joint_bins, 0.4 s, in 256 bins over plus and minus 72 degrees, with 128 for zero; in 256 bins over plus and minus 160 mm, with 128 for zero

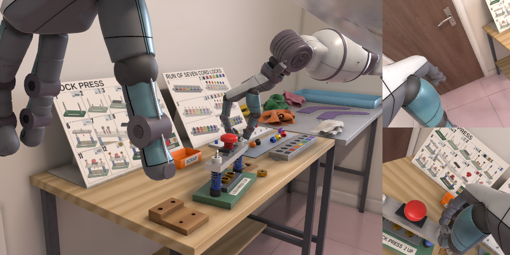R joints 132 66 -88 123 65 -75 59, 712 -263 143, 0 0 -100, 100 1 0, 16, tips 22 39 153, 34 75 155, 8 76 155. L joints 133 85 -64 123 86 -88 37, 598 428 306, 0 0 -100, -100 0 0, 119, tips 22 14 152, 30 -130 154, 6 -130 154. Torso joints 271. Base. Camera 396 625 387, 45 -86 -24, -88 -47 2

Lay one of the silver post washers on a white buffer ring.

130 128 124 129 127 130 129 4 128 128 128 128 128 128 128 128 128 129 128 129 128 129 127 128 255 128 128 128 128 128 128 128 128 128 124 128 128 128
